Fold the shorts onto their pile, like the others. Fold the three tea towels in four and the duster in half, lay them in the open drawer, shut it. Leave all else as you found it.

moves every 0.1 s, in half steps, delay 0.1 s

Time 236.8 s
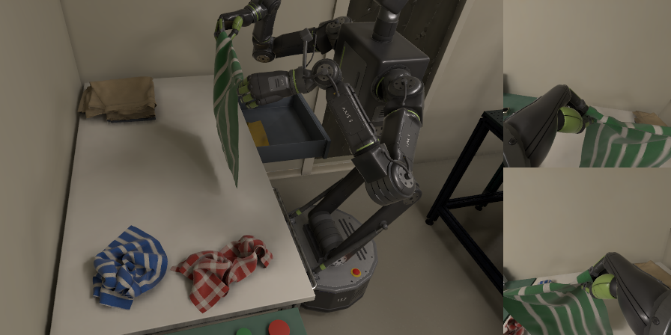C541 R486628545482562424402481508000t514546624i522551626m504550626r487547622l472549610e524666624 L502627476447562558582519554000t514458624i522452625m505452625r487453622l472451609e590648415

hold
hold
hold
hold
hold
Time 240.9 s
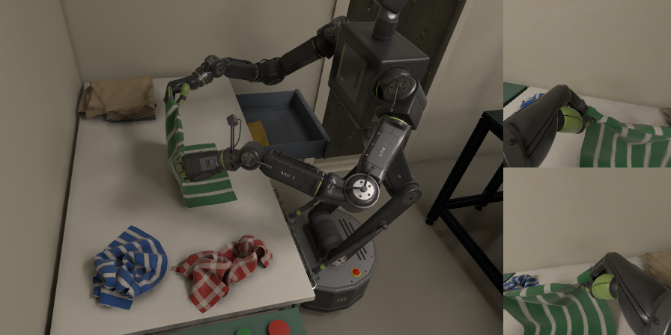C541 R441686533485562423402482505000t514546624i522551626m504550626r487547622l472549610e531685611 L459685464446562557581518556000t514458624i522452625m505452625r487453622l472451609e577671431

R457528488501502496500 L457528488501498496500e459486520
R465520491501502496500 L465520491501498496500e463482517
R475512494 L477510493501500496500e473490516
R488504498500500498500 L490504497e484496512
hold
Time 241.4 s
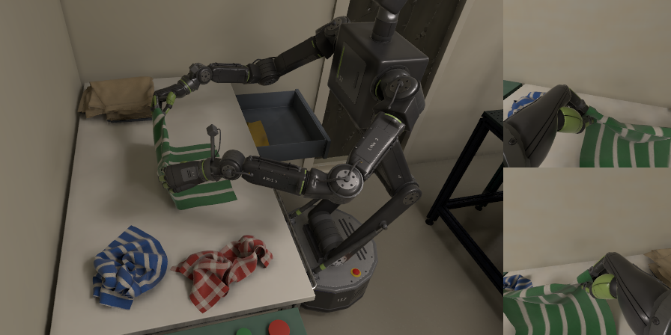C541 R432692530486563424401485505000t514546624i522551626m504550626r487547622l472549610e527681605 L449692461449563558581514556000t514458624i522452625m505452625r487453622l472451609e570668434

hold
hold
hold
hold
hold
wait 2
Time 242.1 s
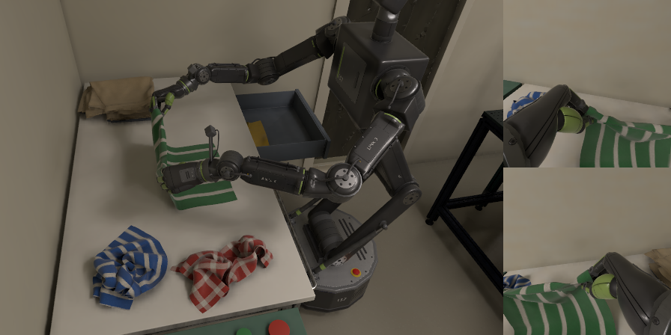C541 R431693530487563424401486505000t514546624i522551626m504550626r487547622l472549610e527681604 L449692461449564558581514557000t514458624i522452625m505452625r487453622l472451609e570668435

R507502507502502498500 L507502509500500498500
R510508514503502494500 L514508516501498494500
R513516520503500490500 L521516523503498490500
R517520525504500486500 L524520526504500486500
R523524524504500484500 L528524526504500484500
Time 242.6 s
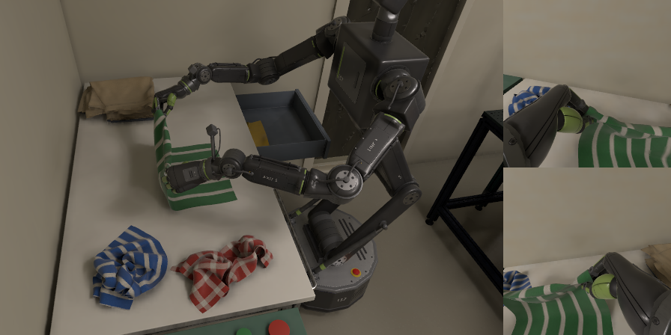C541 R433696534490566426401491506000t514546624i522551626m504550626r487547622l472549610e527681606 L452695464452565558581509557000t514458624i522451625m505452625r487453622l472451609e571670435

R525524520504500484500 L531524525504500484500
R525524520504500484500 L531524521504500484500
R528524518504500484500 L532524519504500484500
R530524517505500482500 L534524519504500484500
R530524517505500482500 L534524517505500482500
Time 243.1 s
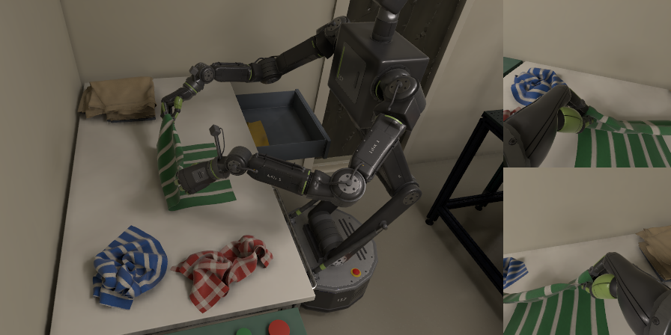C541 R440704539500569428400506506000t514546624i522551626m504550626r487547622l472549610e530683611 L460702471462569561582494558000t514458624i522451625m505452625r487453622l472451609e573672434

R532524515504500484500 L536524515505500482500
R532524515506498485500e504498517 L536524517505500482500
R532526515507498483500 L534526515504502484500
R532524515505500482500 L534524513504502484500e505498495
R535526511505500482500 L536526513505500482500e505498495
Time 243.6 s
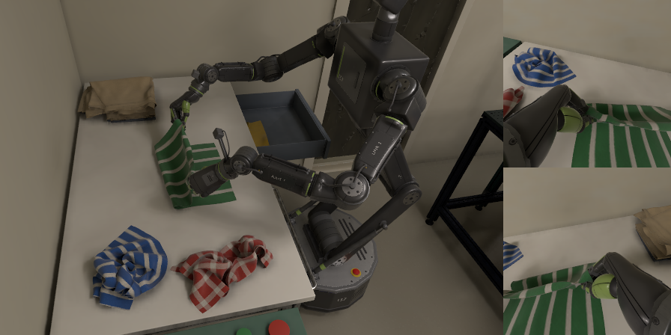C541 R449711543511572432402521506000t514546624i523552626m504550626r487547622l472549610e532684616 L470710475473572564580479556000t514457624i522451625m505451626r487453622l472451609e576673433

R532526513504500484500 L534526513505500482500e504502499
R530526513504500484500 L534528513505500482500e506504501
R533526511505500482500 L534526513504500484500
R533526511504500484500 L535526511504500484500
R533528511504500484500 L535528511505500482500
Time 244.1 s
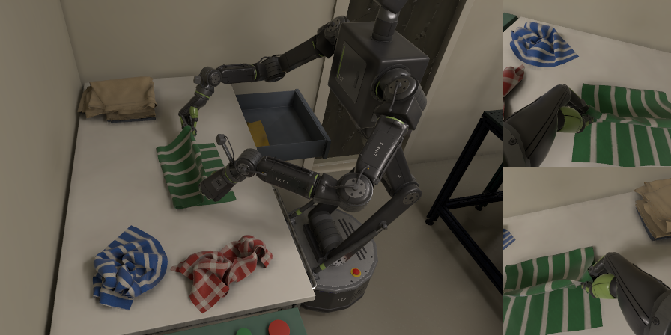C541 R458719546522572434407536508000t514547624i523552626m504550626r487547622l472549610e534685618 L480718478484572567575464555000t514457624i522450625m505451626r487453622l472451609e578674432

R533528511505500482500 L535528511505500482500
R531526511504498484500 L533528511504500484500
R527522508504498486500 L525522508504500488500
R519516507503500490500 L519514505503500490500
R512508504 L512506502t507457472
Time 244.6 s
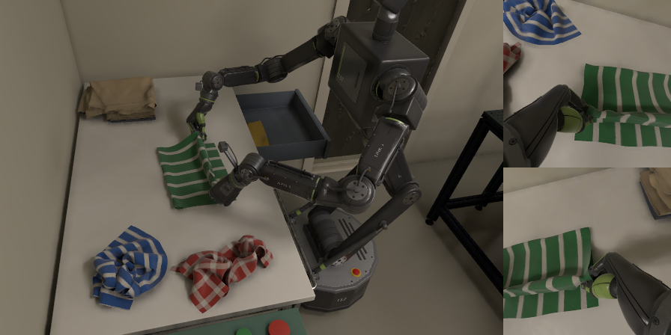C541 R466726549533571437413548509000t514547624i523552626m504549626r487547622l472549610e536687620 L488725481494571570569452554000t515456624i522450626m505451626r487453622l472451609e580676432

hold
hold
hold
hold
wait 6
R502498500503500494500 L504498501501500494500
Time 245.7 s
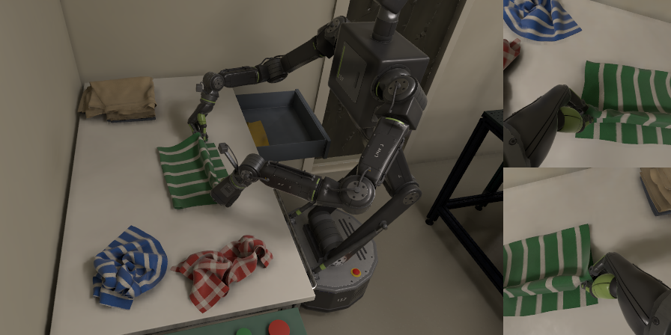C541 R467727549533571437413549509000t514547624i523553626m504549625r487547622l472549610e537687620 L489726481495571571569451553000t515456624i522450626m505451626r487453622l472451609e581676432

R504496501504500488500 L506498501504500488500
R506496499505500481500 L506498501505500482500
R506498501508500475500 L508498501505500477500
R508498501508500475500 L508498503508500473500
R508498501508500475500 L508498501508500473500
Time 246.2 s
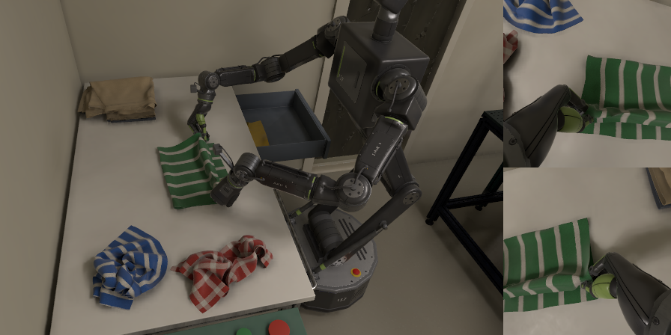C541 R468727549543568440421560511000t515548624i523553627m504549625r487547622l472549610e533684616 L490726481504568573562441552000t515456624i522450626m505451626r487453622l472451609e577675433

R508498501508500473500 L510496501508500475500
R508498501508500473500 L510498501508500473500
R508498501508500473500 L510498503508500473500
R508498501508500475500 L510498503506500475500
R508498501507498481500 L508498501505500481500i495529484
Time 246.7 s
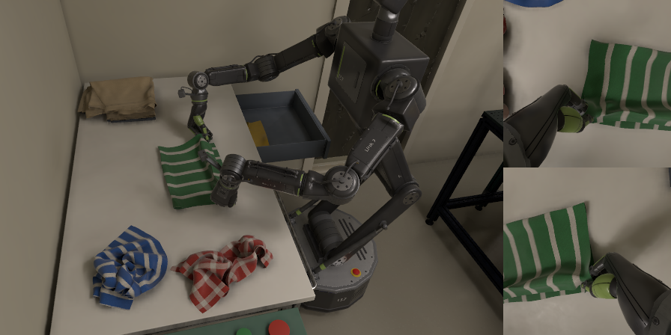C541 R471727549559559444439577516000t515548623i523554627m504548625r487547622l472549610e526679608 L493726482521559578544423546000t515455624i522449626m505451626r487453622l472451609e570673438

R506498499504498486500 L508498501504500484500
R504496501503500492500
hold
hold
hold
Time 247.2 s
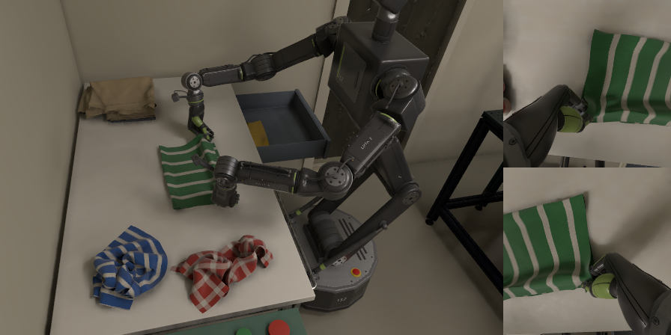C541 R472726550565554447448583519000t515548623i523554627m504548625r487547622l472549610e523676603 L494725482527554580535417544000t515455624i522449626m505452626r487453622l472451609e567672441

hold
Rt507540473
hold
hold
hold
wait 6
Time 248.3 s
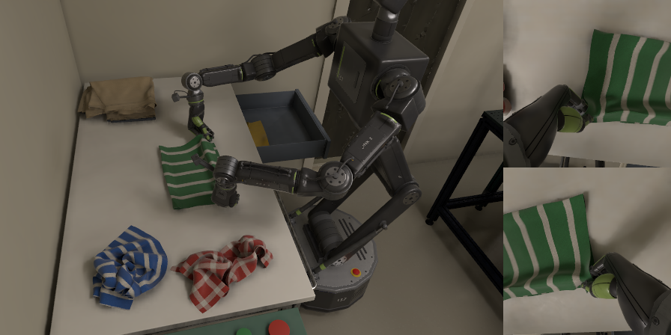C541 R472726550565554447448583519000t515548623i523554627m504549626r487547622l472549610e523676603 L494726482527554580535417544000t515455624i522449626m505452626r487453622l472451609e567672441

hold
hold
hold
hold
hold
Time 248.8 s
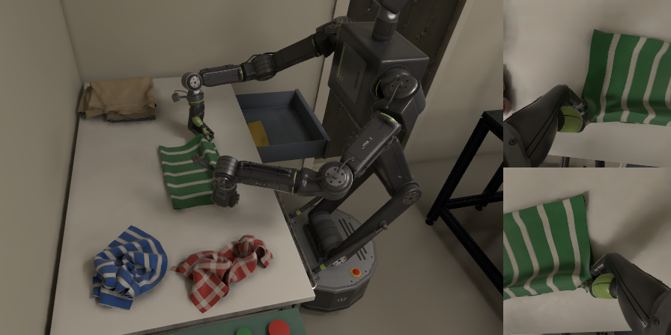C541 R472726550565554447447583519000t515548623i523554627m504548625r487547622l472549610e523676603 L494726482527554580535417544000t515455624i522449626m505452626r487453622l472451609e567672441

hold
hold
hold
hold
hold
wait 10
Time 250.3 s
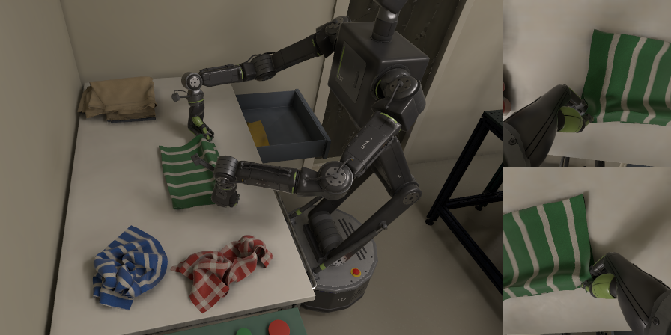C541 R472726550565554447447583519000t515548623i523554627m504548625r487547622l472549610e523676603 L494726482527554580535417544000t515455624i522449626m505452626r487453622l472451609e567672441

hold
hold
R503498505i495472486 L504498499t507459473i496528486
R505498509t505533480i496474488m501490494r500501500l500501500 L507498495t505465479i496524488m500511493r500499500l500498500
R502496512t502507495i498492496m500506500r500508500l499510501 L510496489t502490494i499505496m499496498r500488501l499490501
R498494516t501495500i499498498m501505500l500507500 L508494485t500502500i499499499m499495499r500492500l500494500
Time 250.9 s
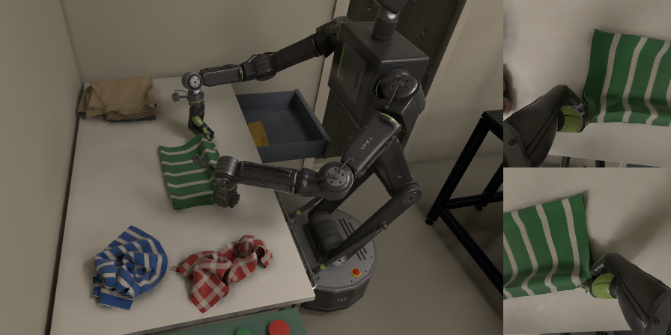C541 R472726550565554447448583519000t515548623i523554627m503548625r488547622l472549610e524676604 L495726482527554580535417544000t515455624i522448626m505452626r487453622l472451609e567672440

R497492522t501478501i499513498m501518500r499519501l500518500 L507494481t499520501i500483500m499482499r500486500l500481500
R494492525t501488501i498504498m502506499r500505500l501504499 L507492477t500511501i498493499m499493499r500497499l501495499
R495490519t499481500i498515499m501515500r500512500l499511499 L507490481t500519500i499485499m500485500r500488500l499488500
R498490516t499495500i500505500m500504500r501503499l501504499 L508490485t500505500i499497500m500497501r500494500l500497500
R498490516t500494500i500507500m500507500r500508500l501509500 L506490485t500506500i500494500m500494500r500491500l500492500
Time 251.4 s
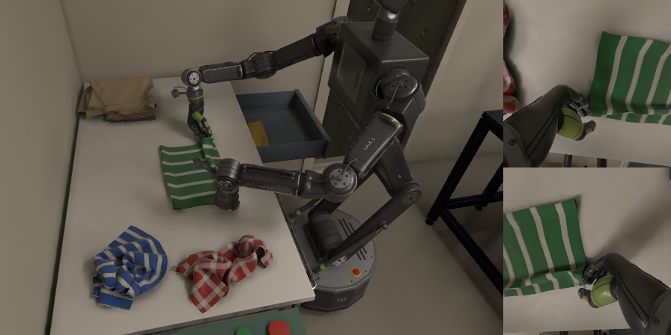C541 R471725555565554447448583519016t515531624i521562625m505562625r487561622l472563609e523675606 L496724478527554580535417544018t515470624i521437625m504437625r487440622l472436609e569671438

R498490516t500498500i501503501m499503500r500505500 L506490485t500502500m500497500r500495500
R498490516m500503500l500504500 L504490484m500497500
R498490516t500498500m500502500l500502500 L504490484i500498500l500498500
R498490516r500501500 L506488485m500499500
R498490514i500501500l500501500 L506490487t500501500r500499500
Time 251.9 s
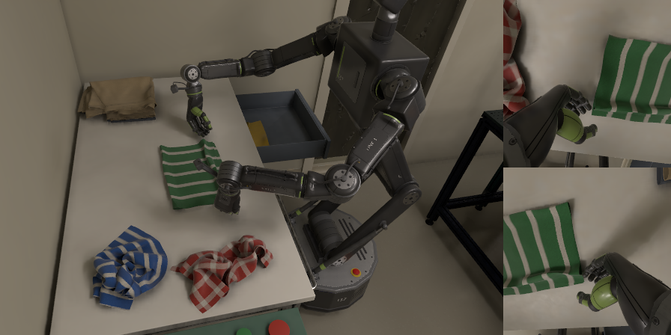C541 R469723559565554447448583519030t515524624i521570626m504569625r487570622l472572609e523674608 L497722473527554580535417544030t515476624i521431625m504430625r487430622l472428609e570670436

R498490512 L504492488
R499492508 L503492492
hold
R502496502
hold
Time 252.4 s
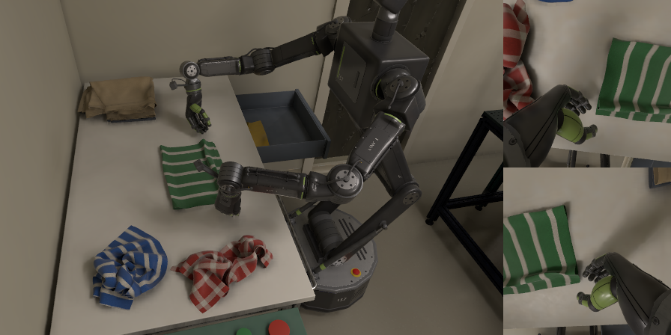C541 R468721562565554447448583519031t515524624i521571626m504570625r487571622l472573609e522673609 L498720470527554580535417544032t515477624i521430625m504430625r487429622l472428609e571669435

hold
R501490504497500508500t500499500m500501500r500501500l500501500 L502490498499500508500t500501500i500499500m500499500r500499500l500499500
R503480508496500516500t500497500i500502500m500503500r500503500l500503500 L505480495496500516500t500503500i500497500m500497500r500497500l500497500
R504470511493500521500 L508468489493500521500
R504462513492500529500t500496500i500504500m500504500r500504500l500503500 L506460487492500529500t500504500i500497500m500497500r500497500l500496500
R504460513491500531500m500502500r500502500 L504458486491500531500i500498500
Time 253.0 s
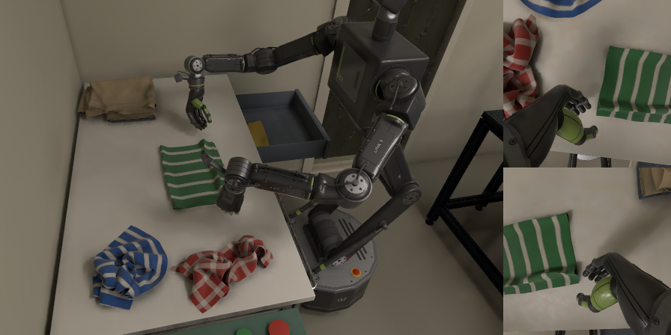C541 R468717563558560445437576516036t515521624i521572626m504573625r487573622l472575609e525675615 L498716468520560578545424547037t515479624i521427625m504427625r487427622l472425609e576669431

R504462511489500531500t500496500i500503500m500503500r500503500l500503500 L504462488491500531500t500503500i500497500m500497500r500497500l500497500
R503466508489500531500 L501464490491500531500
R503470507492500529500i500502500m500503500r500503500l500503500 L503468492491502531500t500503500i500497500m500497500r500497500l500498500
R505470505496496528500 L501470496490508527500l500498500
R506472501500492524500t500498500i500502500 L498474500487514520500
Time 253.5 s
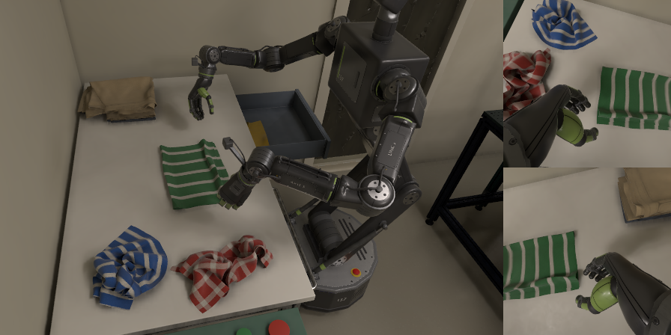C541 R468708565539570440417555511044t515517624i521576626m504577625r487577622l472579609e534679628 L498707465501570572566445552044t514483624i521423625m504423625r487423622l472421609e587667423

R504476499507490519500l500501500 L494476501484518516500
R503476496513488518500m500501500r500501500l500501500 L494476501482522513500t501501500i500499500m500499500r500499500l500499500
R505474495514486516500 L494476501480524511500e486482498
R507476493514486516500i500501500m500501500r500501500l500501500 L494476501480522511500i500499500m500499500l500499500
R507478493513488518500 L494476501480522513500t500501500
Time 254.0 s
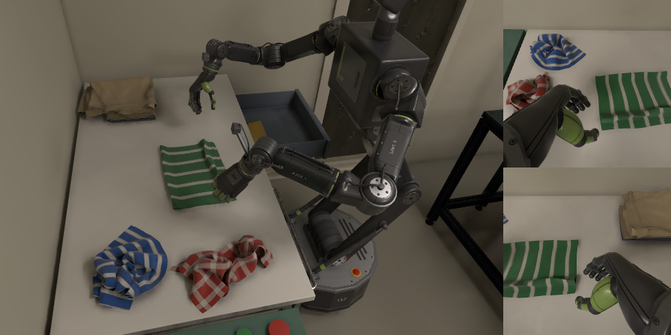C541 R468702565531581451408538505047t515516624i521578626m504578625r487578622l472580609e535678631 L496701465504581559582464545047t515484624i521422625m504422625r487422622l472420609e587664422

R507476491513488518500t500499500i500502500m500501500r500501500l500501500 L493478503480524513500i500499500m500499500r500499500l500499500
R508476489516486516500 L492478503480524511500t500501500l500499500
R508478487516486516500t500498500m500501500r500502500l500501500 L492480501480522511500t500502500i500498500m500499500r500498500l500498500
R508480487514488516500m500501500r500501500 L492482501480522511500i500499500
R508482485513488518500i500501500m500501500r500501500l500502500 L492482503480524511500i500499500m500499500
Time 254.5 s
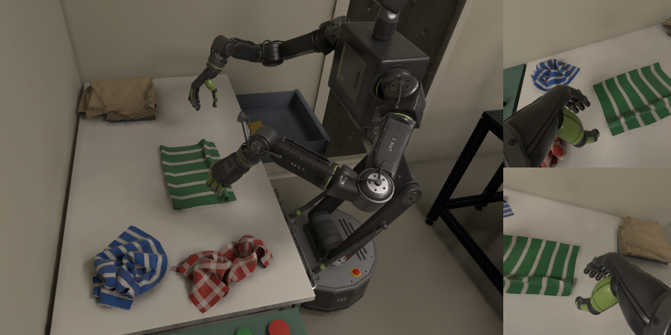C541 R469697562522592467403522497050t514514624i521579626m504579625r487580622l472582609e533675631 L493696464505591541593481531050t515486624i521421625m504421625r487420622l472418609e584661422

R511482483513486518500m500501500 L491482505480524511500i500499500
R511482481514486516500t501499500m500501500r500501500 L491482505480524513500t500501500m500498500r501499500l500499500
R511484481514488516500 L490484502480524513500
R511486479513488518500t500498500i500501500m500501500r500502500l500501500 L490488502480524511500t500501500i500499500r500498500l500499500
R512486475513486518500m500501500 L490488502480522511500t500501500r500499500
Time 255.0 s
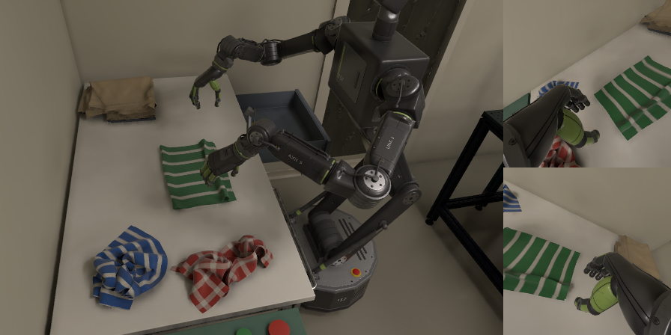C541 R471693558509598481401507487052t515513624i521580626m504581625r487581622l472583609e531673630 L490693464501597522599496510052t515487624i521420625m504419625r488419622l472416609e582659422

R512488475514486516500i500502500m500501500 L489490504480522511500t500501500i500499500m500499500r500499500l500499500
R512492475514488516500t500499500m500501500e488492488 L487492506482524512500t500501500i500499500
R514494474513488518500m500501500 L487494504482522512500t500501500i500499500r500499500
R511494477512490514500 L491494505484518510500
R509494483509492509500 L495496505489514508500
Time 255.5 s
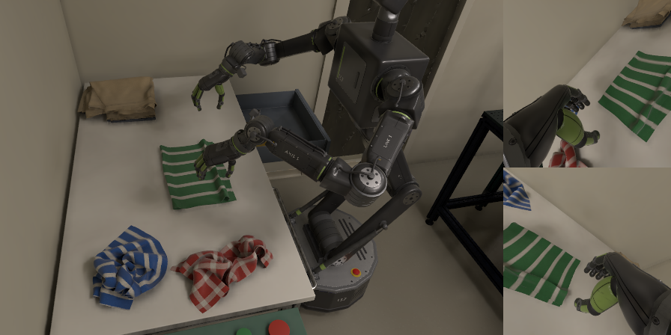C541 R473691551494600495403493475055t515512624i522582626m504582625r487582622l472584609e528672626 L486691464494600505599507489055t515488624i521418625m504418625r488418622l472415609e579658423

R505498493 L498498502
hold
L502498502500500500500
hold
hold
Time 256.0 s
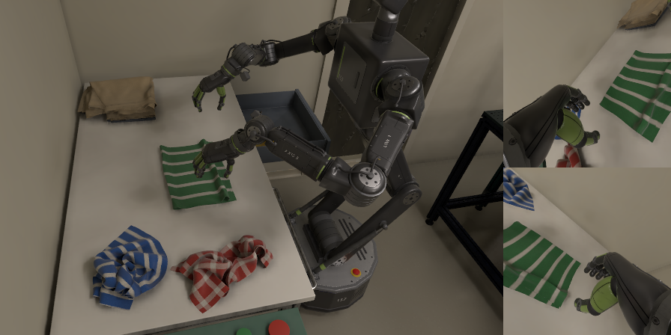C541 R474691550492600498404492473055t515512624i522582626m504582625r487582622l472584609e527672625 L485691465491600502598509484055t515488624i521418625m504418625r488417622l472415609e579658423

hold
R485506492500498500500t500501500i499499500m500499500 L488506512500496498500t500499500i500501500m500501500r500501500l500501500
R465518479500494498500i499500500m500500501r500498500l501498500 L472516528500492498500m501500500r500503500l500503500
R446530468503492496500t500507500i500497500m500498500 L455532544499488496500t500493500i500503500m500502500
R437540464503490496500t500504500i500496500m500496500r500496500l500496500 L448542551499484496500t500496500i500504500m500504500r500504500l500503500
R440548465501490496500t501511499i500494499m500496499 L454548552499484496500t501489499i500506500m500503500e445516557
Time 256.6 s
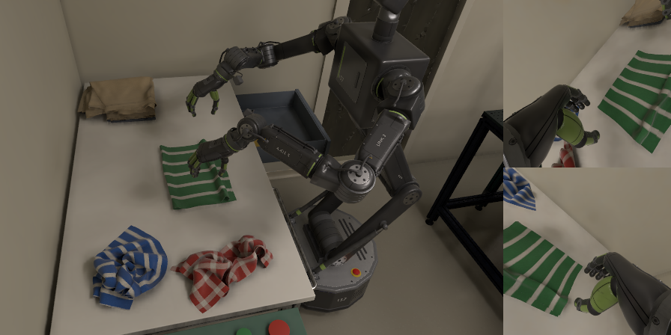C541 R467695546494600498405494469053t515513624i521582626m504582626r487581622l473583609e525672619 L479695470493600501599507489053t515487624i521419625m504418625r488419622l472418609e572660429

R450552468501490496500t500502500i500496500m500496500r500496500l500497500 L463550547499484496500t500498500i500504500m500504500r500504500l500503500e454516554
R464552472502488498500t500506500i500496500m500498500l500498500 L472552542501484496500t500494500i500503500m500502500e460520553
R475556476502488498500t500512498i500493499m500496499r500497500l500497500 L478558537501484496500t501488498i500507499m500505499r500503500l500503500
R487558480500492498500t500502500i500498500m500499500 L486558528499486496500t500499500i500502500m500501500
R498564486500494498500t500496500m500498500 L495564523498488498500t500504500i500499500m500502500
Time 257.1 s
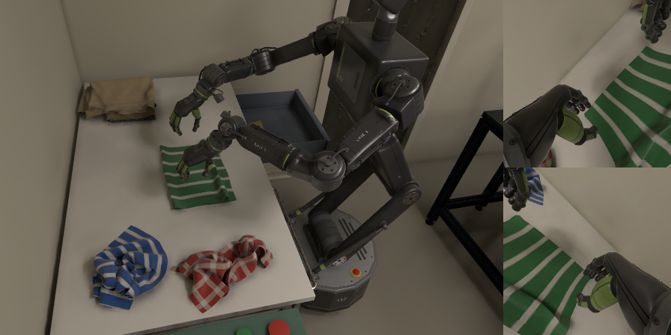C541 R454710537499600500409499459037t515523624i521574625m504576625r487576622l472579609e522674608 L468710482499600500600501505037t515477624i521426625m504424625r488424622l472421609e560666443

R507568491500496500500 L503568519t499508501
R515568494 L512570518500498500500i500498500
R519558497i500501500 L512558514
R518542499 L513542506
R512522500 L510522503
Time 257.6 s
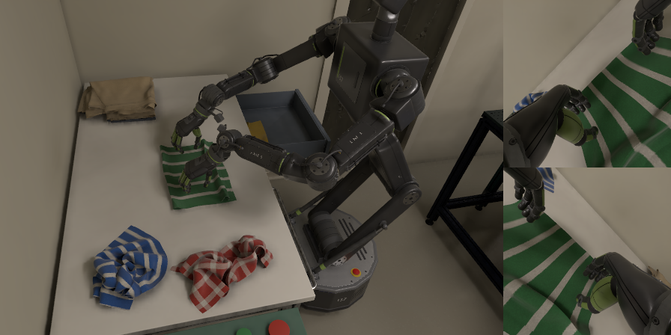C541 R455728535500600500410500456039t515520624i521574625m504574625r487575622l472577609e526680605 L469728487500600500599500510040t515480624i521425625m504426625r488425622l472423609e560674451

hold
hold
hold
R510498503 L512496502
R521496507 L521496505
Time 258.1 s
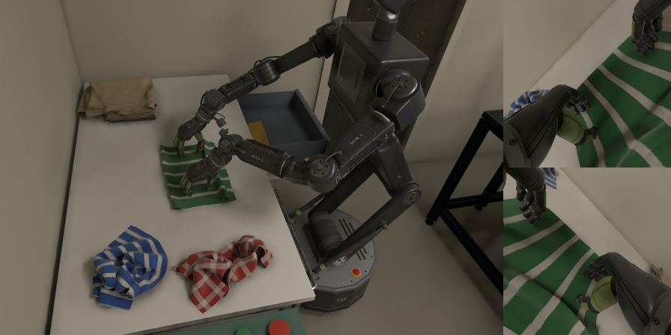C541 R457732535500600500410500456040t515519624i521574625m504574625r487575622l472577609e527682605 L470732488500600500599500510040t515480624i521425625m504426625r488425622l472423609e561675451

R535496511e509502524 L533498509e514502484
R541496512 L543496510e517502480
R545498513 L547496513
R547500513 L547500513
R545498513500500498500 L543498512
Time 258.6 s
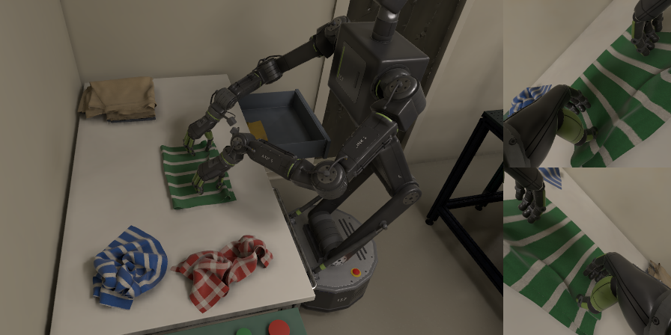C541 R467731538499600500410499456040t515519624i521574625m504574625r487575622l472577609e530684612 L480731491500600500599500510040t515480624i521425625m504426625r488425622l472423609e565677446

R545500513 L545500513
R547500513 L547498513
R549498513 L549498513
R549498513 L549498513
R547498513 L547500513
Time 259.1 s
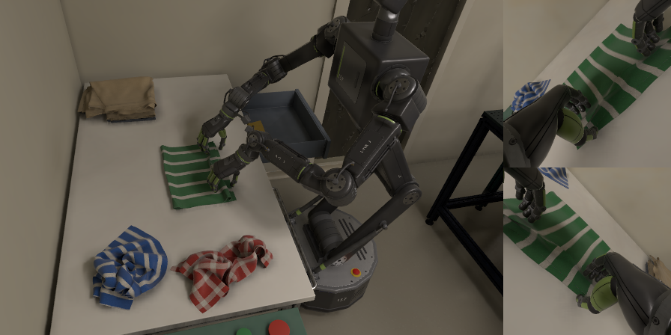C541 R479731541500600500410500457040t515519624i521574625m504574625r487575622l472577609e536687619 L492731494500600500599500510040t515480624i521425625m504426625r488425622l472423609e572680442

R541498512 L541498512e516502488
R537496511t500499500i500501500m500501500r500501500l500501500 L537496510500500500500t500502500i500499500m500499500r500499500l500499500e512498488
R532484513 L534484503
R528472516t500497500i500502500m500503500r500502500l500502500 L533474497t500503500i500498500m500497500r500498500l500498500
R520462517m500502500 L528462490m500498500
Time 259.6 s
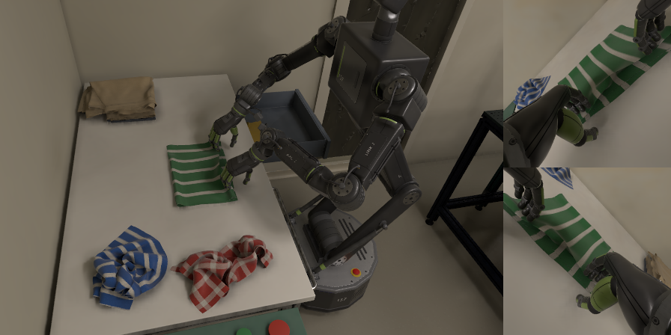C541 R489729545500600500410500456041t515519624i521576625m504575625r487576622l472578609e540688625 L503729496500600500599500510042t515482624i521425625m504425625r488424622l472422609e576681439

R512458516t500497500i500502500m500503500r500502500l500502500e493480519 L520456485500502500500t500502500i500498500m500497500r500497500l500498500
R504456513498504502500e490482515 L513454484500508502500
R500458512497508504500t500498500i500502500m500502500r500502500l500502500 L509458483497512504500t500502500i500498500m500498500r500498500l500498500
R499460510499510504500 L507460483497514504500
R497458510499510504500t500498500i500502500m500502500r500503500l500503500 L505458482499516504500t500503500i500498500m500498500r500498500l500498500
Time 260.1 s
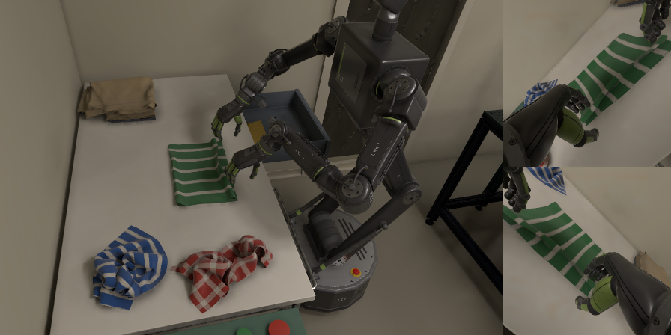C541 R491719549498600499408498460048t515515624i521578625m504579625r487578622l472580609e539684630 L507718492498600499600503504047t515484624i521422625m504421625r488421622l472419609e579676432

R495458509497510504500i500502500 L503460480499516504500i500498500
R493460509499510506500t500498500i500503500m500502500r500503500l500502500 L501460478497514504500t500502500i500497500m500498500r500497500l500498500
R491458507499510506500i500502500 L499458478497514504500
R489458504497510504500t500498500i500502500m500502500l500501500 L495458479497514506500t500502500m500498500l500498500
R489466504497508504500m500501500 L494464483499512504500m500499500
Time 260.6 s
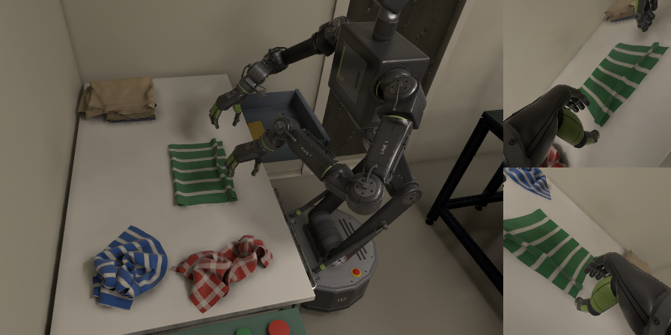C541 R488707551493600498405493469053t515513624i521581625m504581625r487582622l472583609e537682630 L506707486493600498599506489053t515487624i521419625m504419625r488418622l472417609e583669426

R492476503500506502500 L496474485500508502500
R496486501 L499486492500504502500
hold
R502498502
L502498502
R500500500i500499500m500499500r500499500 L499500504t500499500m500501500l500501500
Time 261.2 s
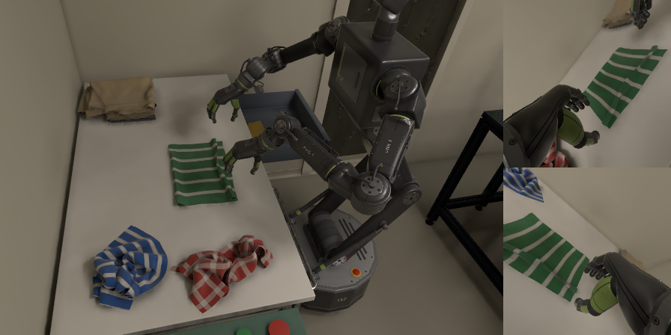C541 R486703551492600497404492473054t515512624i521582625m504582625r487582622l472584609e535681629 L505703483491600498598508484055t515488624i521419625m504418625r488418622l472416609e585665423

R496508497500496500500 L492508511500498498500
R492520497500492500500t500501500m500500501r500498500l501498500 L483520522500494498500t500498500i500501500m501500500r500502500l500502500
R486532496502490498500t501506500i500497500m500499500 L468532536500490498500t501493500i500503500m500501500e458520536
R481542495503488496500t500504500i500497500m500497500r500497500l500497500 L459542546503488496500t500497500i500504500m500503500r500503500l500503500
R479546493501486496500t501510499i500495499 L456546550503488496500t501491499i500505500
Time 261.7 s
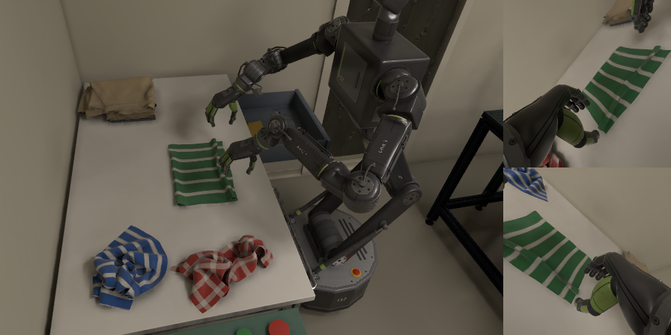C541 R484708550493600498405493468053t515513624i521581625m504581626r487581622l473582609e536681629 L501708488493600498599507488052t515486624i521419625m504419625r488419622l472417610e579668428

R479546493501484496500t500502500i500497500m500496500r500497500l500497500 L456548550501486496500t500499500i500503500m500504500r500503500l500503500
R479544493502484498500t500507500i500496500m500498500 L456546550501486496500t500493500i500503500m500501500
R481542493502486498500t499498501i500499501m500497500r500498500l500498500 L459542546502486498500t499501501i500501500m500503500r500503500l500502500
R485536494500490498500t500504500i500498500m500499500 L468534538502490498500t500496500i500502500m500501500
R491524495500492498500t500497500i500501500m500499500l500499500 L478524527500494498500t500503500i500500501m500502500
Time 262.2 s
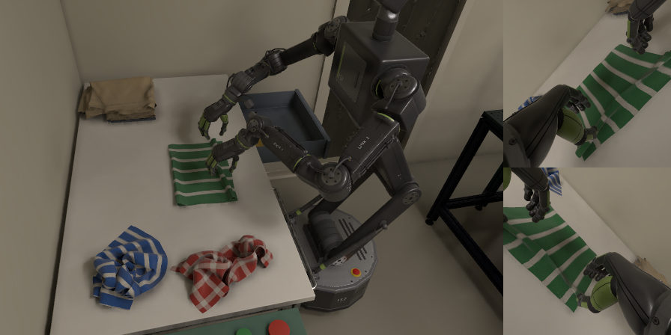C541 R478721548497600500411497455039t515521624i521575625m504577625r487577622l472579609e536682627 L489721502498600499600502501040t515479624i521425625m504423625r488423622l472421609e566676445

R496510497t500498500 L490512513500496500500
R500500498i500501500 L499502504
Li500500499
Li500500499
hold
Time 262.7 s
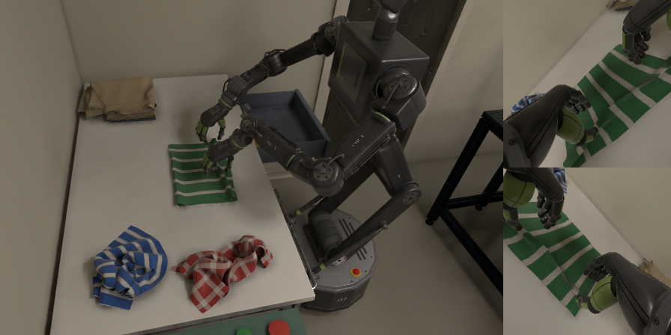C541 R476725548498600500412498452042t515519624i521576625m504576625r487577622l472578609e536683626 L485725505499600500600501505042t515482624i521425626m504425625r488424622l472422609e564678450

hold
L500498498
R502498498
hold
L502496498
hold
L502498498
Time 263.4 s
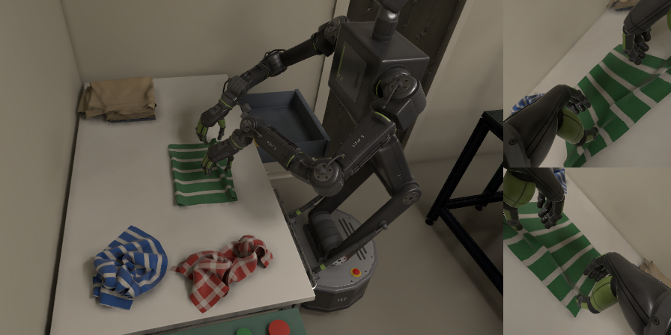C541 R476725548498600500412498452042t515519624i521576625m504576625r487577622l472578609e536683626 L485724505499600500600501505042t515482624i521425625m504425625r488424622l472422609e564678450

R502504498 L502506498
R504520499 L502522500
R506532501 L502532500
R506532501 L502534500
R504522501 L502524498500498502500e502504502
